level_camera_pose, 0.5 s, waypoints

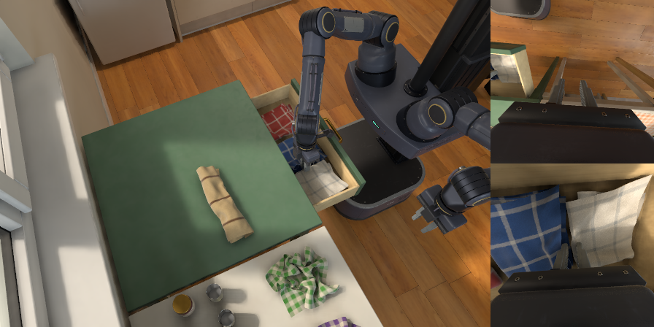R 192 1164 617, 8 98 -16, 40 -18 -90, 16. L 458 935 314, -10 99 -4, 41 1 -91, 30. Base. Camera 1867, -3 88 48, 100 3 0
R548791404508598484540482410016 L615734329490599496541501409030 B500500500

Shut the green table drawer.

R549784402504600493540492409026
